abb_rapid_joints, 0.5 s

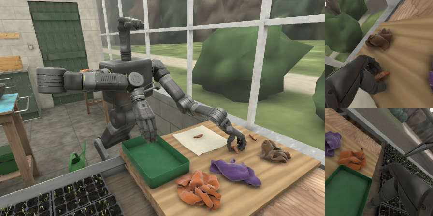R joints 117 55 -112 129 -117 83 -83, 435 -232 995, 0 0 -100, 93 -36 0, 96, tips 15 -12 123, 21 106 124, 4 106 125, -13 107 122, -28 104 102. L joints 50 3 -28 58 -12 -87 70, 638 194 788, 0 0 -100, -65 -76 0, 45, tips 15 -17 124, 21 -77 125, 4 -77 125, -12 -78 122, -27 -79 109. Torso joints 282. Base. Camera 983 -700 1379, -66 66 -36, 72 69 -4
T_ROB_R: MoveAbsJ [117.3,55.2,-111.9,128.8,-117.3,83.2,-83.2], vmax, fine, tool0;
T_ROB_R: g_MoveTo 96.0;
T_ROB_R: Set_thumb [14.9,-12.0,123.1];
T_ROB_R: Set_index [21.1,105.6,124.2];
T_ROB_R: Set_middle [3.9,106.3,125.3];
T_ROB_R: Set_ring [-12.6,106.7,121.6];
T_ROB_R: Set_little [-28.2,104.4,102.2];
T_ROB_L: MoveAbsJ [49.6,3.3,-28.5,58.4,-12.1,-87.1,70.0], vmax, fine, tool0;
T_ROB_L: g_MoveTo 45.0;
T_ROB_L: Set_thumb [15.0,-16.8,124.3];
T_ROB_L: Set_index [21.5,-76.6,125.2];
T_ROB_L: Set_middle [3.6,-77.1,125.5];
T_ROB_L: Set_ring [-12.5,-77.6,121.9];
T_ROB_L: Set_little [-27.1,-79.3,109.5];
Set_torso [282.1];
Set_base [0.0,0.0,0.0];

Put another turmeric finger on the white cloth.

T_ROB_L: g_MoveTo 28.0;
T_ROB_L: Set_thumb [15.1,-25.6,124.3];
T_ROB_L: Set_index [21.5,-67.8,125.2];
T_ROB_L: Set_middle [3.7,-67.7,125.5];
T_ROB_L: Set_ring [-12.5,-67.1,121.9];
T_ROB_L: Set_little [-27.2,-72.0,109.4];
Set_base [-0.1,-0.1,0.0];
